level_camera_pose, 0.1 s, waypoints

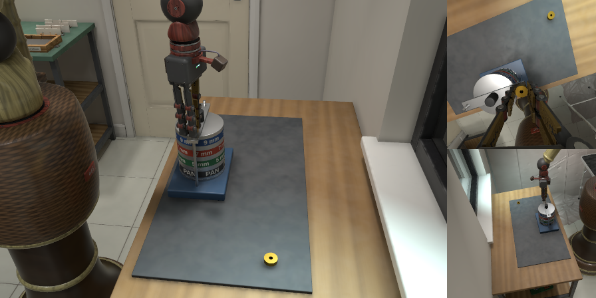R -86 484 806, 0 100 0, -42 0 -91, 27. Base. Camera 709, -1 57 82, 100 3 0
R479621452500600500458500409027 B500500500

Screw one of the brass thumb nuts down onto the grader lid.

R479622452500600500456500410000 B500501500
